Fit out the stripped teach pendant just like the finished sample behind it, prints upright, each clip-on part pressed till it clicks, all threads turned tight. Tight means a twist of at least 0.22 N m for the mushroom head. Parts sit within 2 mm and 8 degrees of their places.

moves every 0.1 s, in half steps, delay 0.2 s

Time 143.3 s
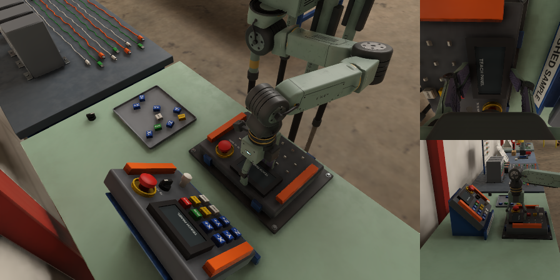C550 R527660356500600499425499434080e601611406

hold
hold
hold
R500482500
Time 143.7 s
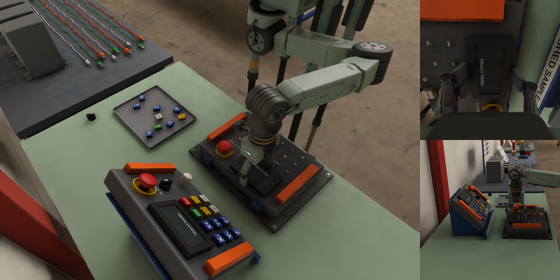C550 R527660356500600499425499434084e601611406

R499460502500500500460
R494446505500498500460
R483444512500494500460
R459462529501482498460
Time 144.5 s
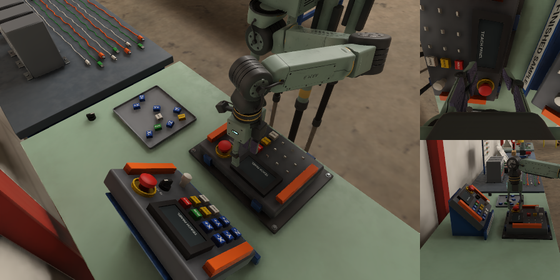C550 R516648364500600499437499422048e596603405

R399500574502456501500
R399500574502456501500e427488471
R397500574502454501500e419496467
R398500572500454503500e412508467
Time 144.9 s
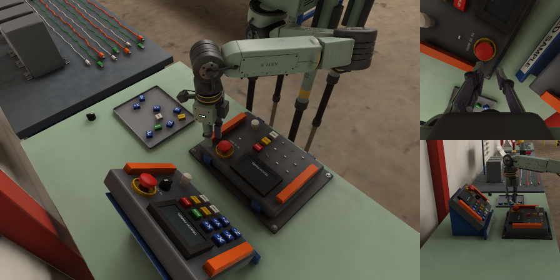C550 R497648377501600499462500408026e584596400

R399500574500454503500e407504473
R402500571500456500500e404500481
R399502571500456500500e397506483
R408512565500460503500e406508490
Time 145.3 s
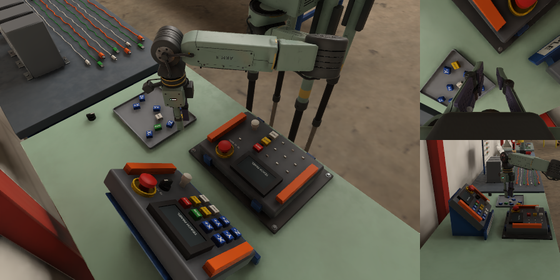C550 R472648396500600500499500400026e564596393

R425526553500466503500
R446544539500474503500
R466558524499484502500
R484558511
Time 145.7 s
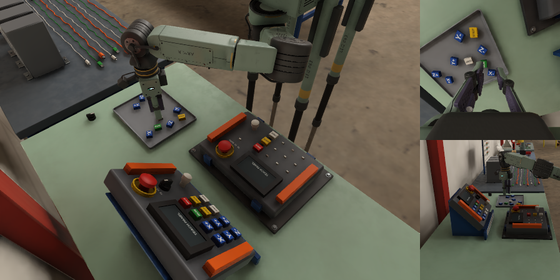C550 R453651409500600500527500404026e543596392

R495546504502498501500
R500528500
R501514498
R501506498
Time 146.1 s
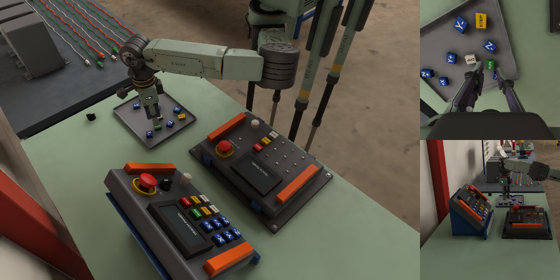C550 R450662411500600500532500405026e538600391

hold
hold
hold
R502510501
R505520504
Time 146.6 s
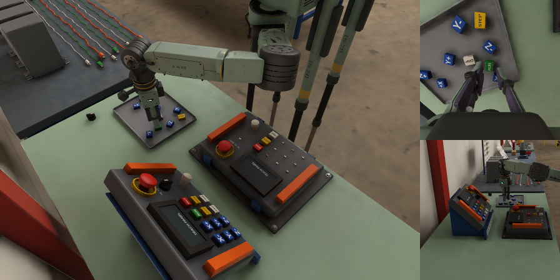C550 R450664411500600500532500405026e538601390

R504522501
R503520500
R500518500
R499516502
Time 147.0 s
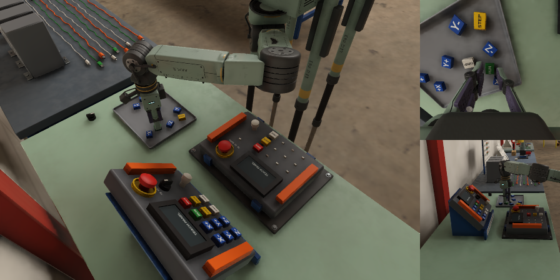C550 R451667411500600500532500405026e539602390

R500510500
R500506500499500502473
R500500500
R500498500
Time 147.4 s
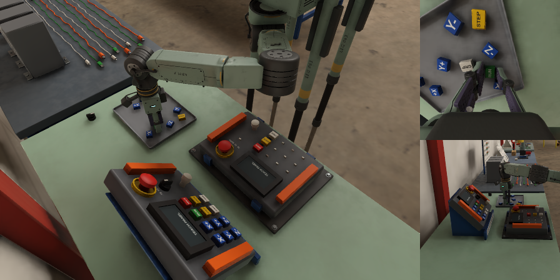C550 R451670411500600500532500405026e538603389

hold
hold
hold
hold
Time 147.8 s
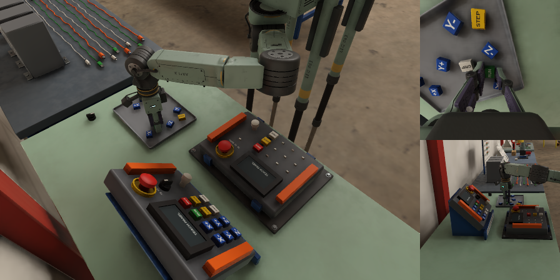C550 R451670411499600500532500405020e539603389

hold
R508480496500494500500
R520458490500486500500
R547434478500470500500e549478505
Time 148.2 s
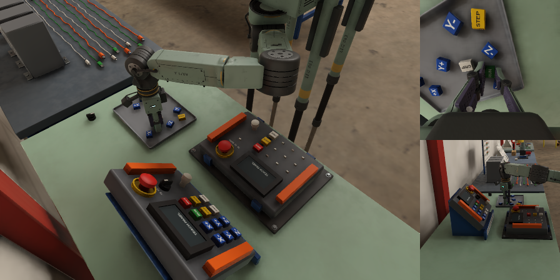C550 R451670411499600500532500405019e539603389

R575420465501452498500e579490503
R597424454501438498500e603484512
R609440448501428498500e616474524
R616466446501424498500
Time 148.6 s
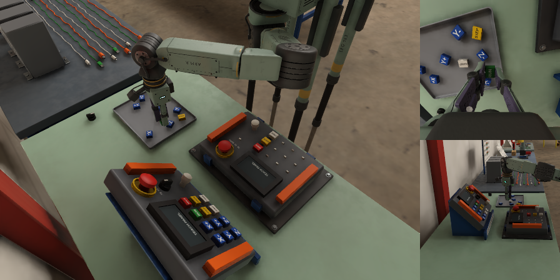C550 R461657407499600500552500415019e550599390

R616488446501424498500
R616500446501426498500e609500542
R619502445501424498500e604526538
R617500444501424498500e600524545
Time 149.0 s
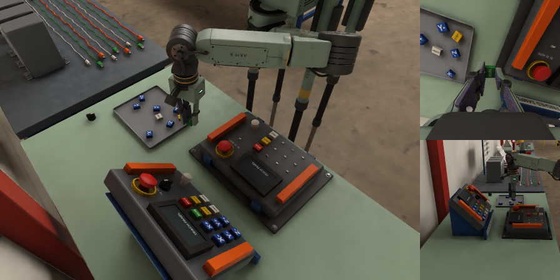C550 R484649396499600500589501454019e575595397

R614502445500426497500e587504555
R613500446500426497500
R612500448498428499500
R601500452500434500500
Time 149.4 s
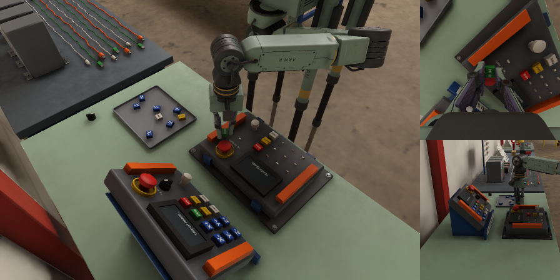C550 R510649384499600500600501509019e597599407

R588502459501442498500
R559502473500462497500
R536502483498476499500
R517510491498488499500
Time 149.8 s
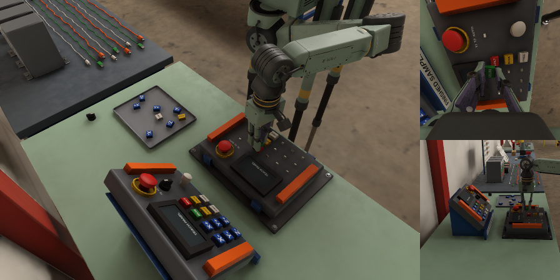C550 R532649373499600500583501556019e610597420

R508520496
R500528500500500500500
R497530500
R498522499
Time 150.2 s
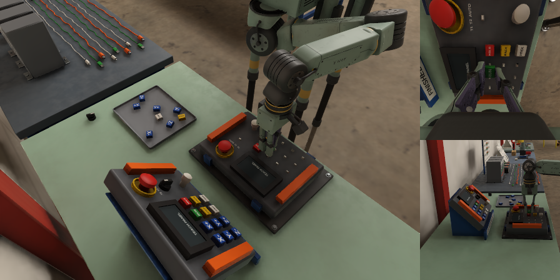C550 R538651371500600499576500565019e612598422

R500510500
hold
hold
hold
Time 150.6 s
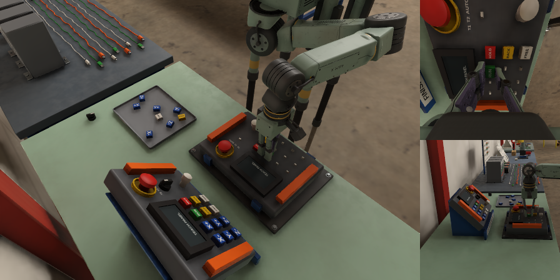C550 R537656371500600499576501565019e612600422

R500504500
R499508502
R499512502
R500512500
R500512500
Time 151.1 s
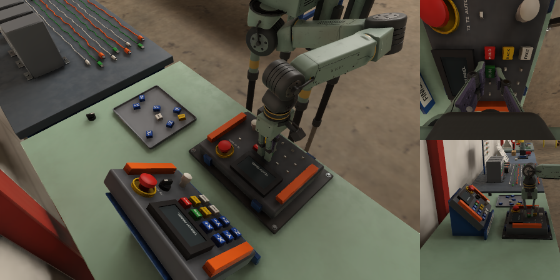C550 R537657371500600499576501565019e613600422

R499514502
R499516502
R500520500
R499520502
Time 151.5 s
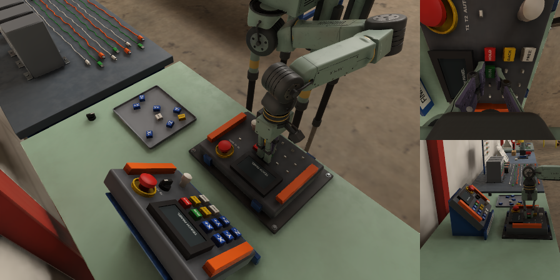C550 R537659371500600499576501565019e613601421

R499520502
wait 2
R499508502
R500500503
R500498503
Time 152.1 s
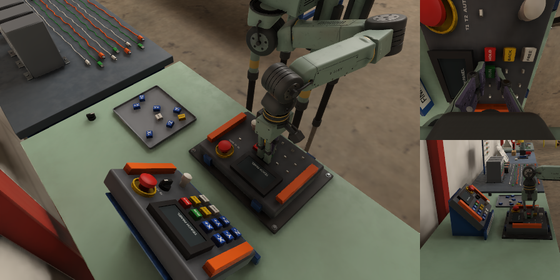C550 R537659371500600498576501565019e613601421

hold
hold
R499500502
R499502502503500500510
R499504502503500500504
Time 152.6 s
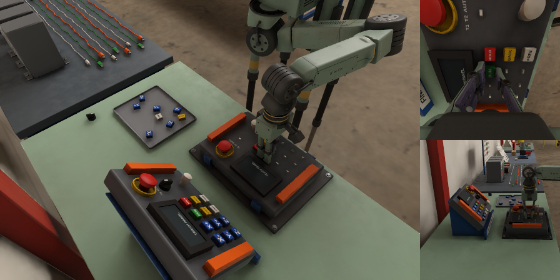C550 R537659371500600499576501565019e613600422

R500502503500500500500
hold
hold
hold
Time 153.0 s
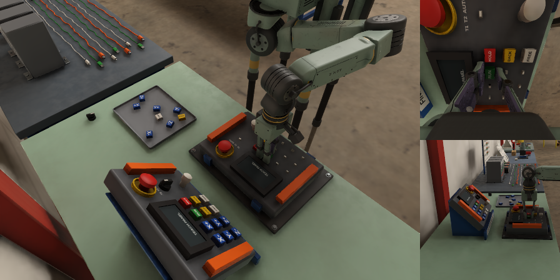C550 R537659371500600499576500565023e612601421

R498482499
R498460499e497490500
R493446502500504500500
R481444508500508500500
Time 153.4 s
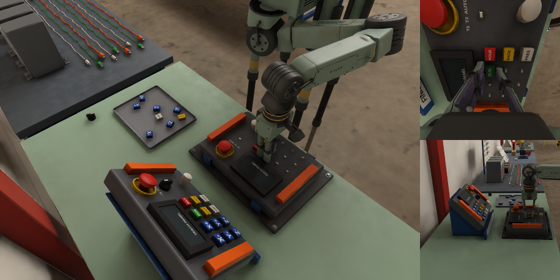C550 R537656371500600499576500565023e612600421

R450462519500518500500
R418484530500530500500
R394498539500538500500
R380500546500544500500
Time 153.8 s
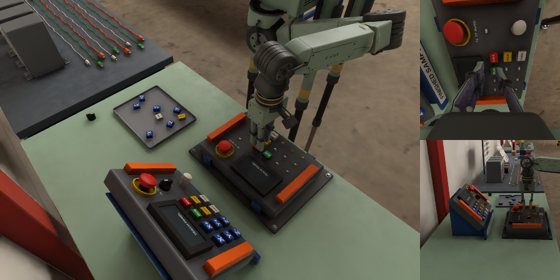C550 R530647374500600499582501557023e609596420

R376500548500546500500
R375502547500546500500
R377502546502546501500
R375500547502546501500e391504448
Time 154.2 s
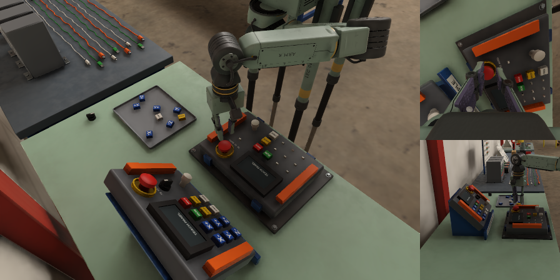C550 R504647384500600499596500528023e593593407

R375500547502546501500e383506455
R376500545499546502500e381506463
R377498546499544502500
R376500545500544503500
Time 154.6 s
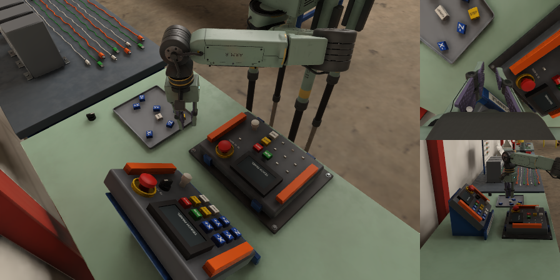C550 R476647394501600500600499493023e569593396

R375500547500546503500
R379500545499546502500
R376500545499546502500
R376502545500546503500
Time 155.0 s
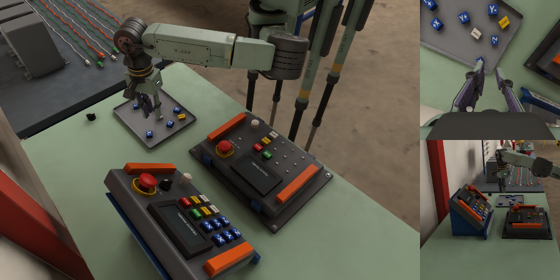C550 R449647404500600500591500459023e542594392

R376500545500546503500
R374500544499546502500
R374500544499544502500
R381504542499542502500
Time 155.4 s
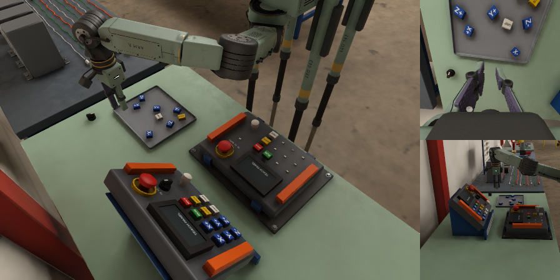C550 R422646415500600500572500430023e513597397

R392512538500540503500
R407524531500534503500
R432544523498526503500
R457558512498516503500
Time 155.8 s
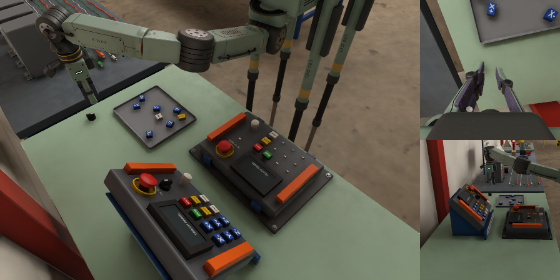C550 R400647423501600501550500413023e488601412

R480558500
R492548497
R500530497
R502514497
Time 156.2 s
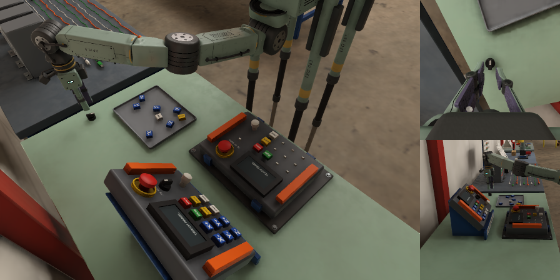C550 R389660427500600500537500407023e478608420

hold
hold
hold
R497510500500504500500
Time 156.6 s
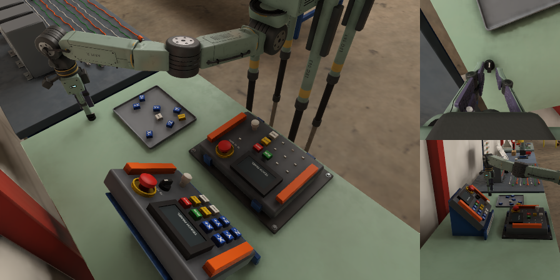C550 R389662426500600500538500407023e479610418

R497522500500506500500
R500526500
R500520500
R500516500
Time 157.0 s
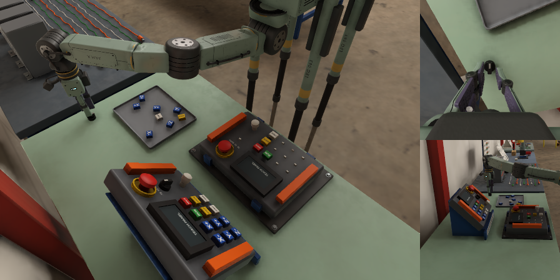C550 R389665427500600500535500406023e479611418

R500516500
R500512500
R500506500500500500476
R500500500
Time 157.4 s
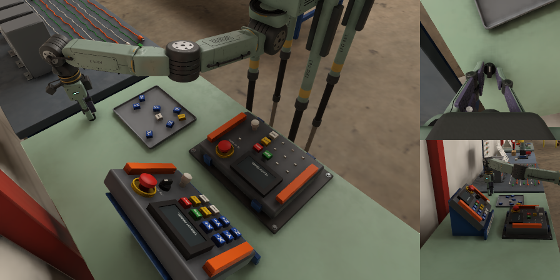C550 R389669427500600500535500406023e479613417

hold
hold
hold
hold
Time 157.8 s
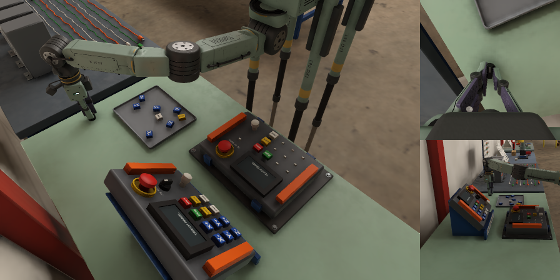C550 R389669427500600500535500406009e479613417

hold
hold
R507480498500506500500
R521458493500512500500
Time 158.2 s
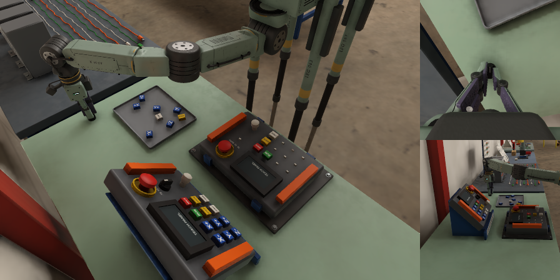C550 R389669427500600500535500406009e479613417

R551432484500530500500
R580420476500548500500
R601430468501562498500
R615448463502570497500
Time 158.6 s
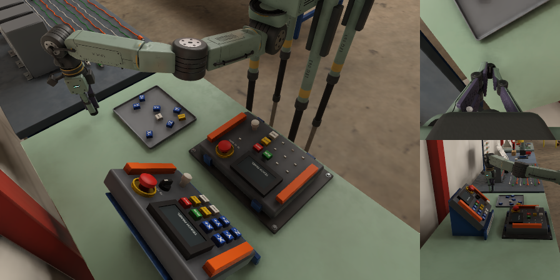C550 R394661425499600499524499403009e484608413

R621472462502574497500
R622492464500576497500e608514440
R621502462500576497500e609522448
R619502461501574496500
